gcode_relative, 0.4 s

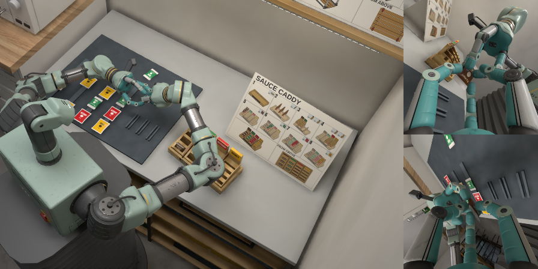R 503 142 181, -4 67 -74, -74 -51 -43, 13, tips 0 -13 147, 15 9 147, -12 6 145. L 497 164 173, 14 -99 5, -15 3 99, 38, tips 0 27 147, 23 -13 147, -24 -13 147. Base. Camera -181 -671 1575, 43 34 -84, 71 -70 9

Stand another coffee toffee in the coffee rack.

T1 G91 G1 X-0.3 Y0.2 Z4.8 A0.0 B0.0 C0.0 S0.0
T1 M100 (middle) -0.2 2.0 0.2
T2 G91 G1 X-0.7 Y3.0 Z5.3 A0.0 B0.0 C0.0 S47.6
T2 M100 (thumb) 0.0 9.7 0.1
T2 M100 (index) 17.2 -11.6 5.4
T2 M100 (middle) -16.6 -10.6 6.2
